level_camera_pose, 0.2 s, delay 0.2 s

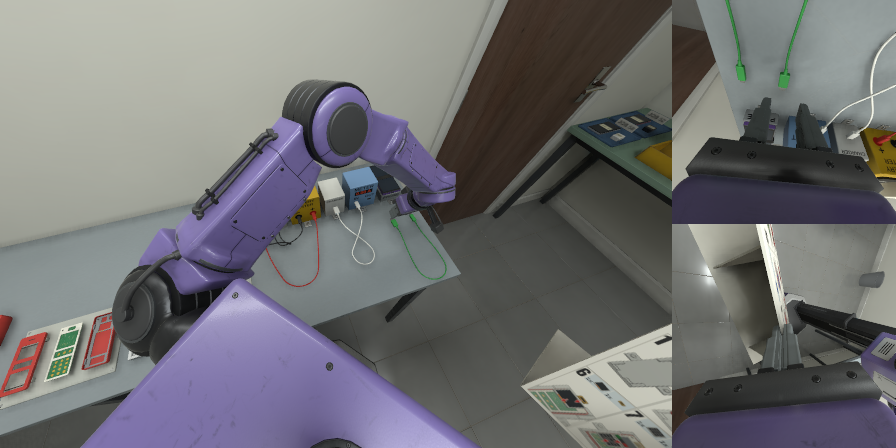R 676 369 -112, -39 87 -31, -68 -50 -53, 2. L 202 571 431, -13 93 35, -95 -1 -32, 37. Base. Head 32 56. Camera 652, 0 83 56, 100 0 0
R669592222461587469432450447002 L551643358487593535405499468037 B500500500 E500500

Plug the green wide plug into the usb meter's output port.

R669592222460586469432450447000 L553647357488593536405500469037
